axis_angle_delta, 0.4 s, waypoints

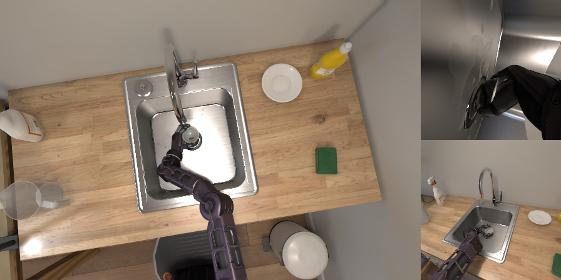R 644 -96 756, 27 -77 -57, 95 30 6, 60, tips 14 7 105, 17 80 107, 3 78 105, -11 75 102, -23 76 91. Camera 477 -157 1890, 12 -2 -99, -16 -99 0

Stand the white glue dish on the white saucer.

position: 0.2 -0.2 1.2; gripper: 4.5; thumb: -0.2 1.0 -0.1; index: 0.0 -0.1 0.0; middle: 0.0 -0.8 0.0; ring: 0.0 0.0 0.0; little: 0.0 0.0 0.0
